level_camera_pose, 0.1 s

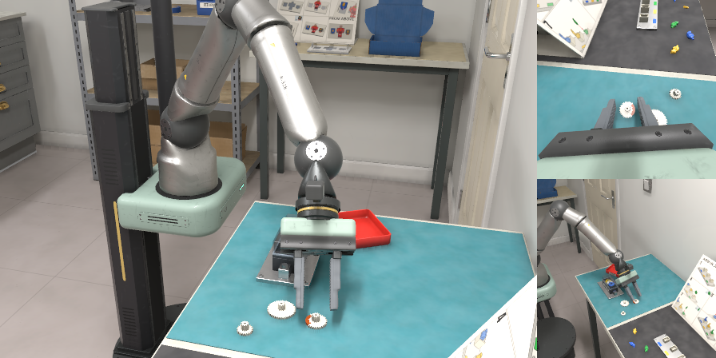R 70 500 684, -4 74 -68, -100 0 6, 38. Camera 1340, 0 41 91, 100 0 0
R517625421496574432400500506038

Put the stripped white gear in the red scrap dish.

R517627421496574432400500506019
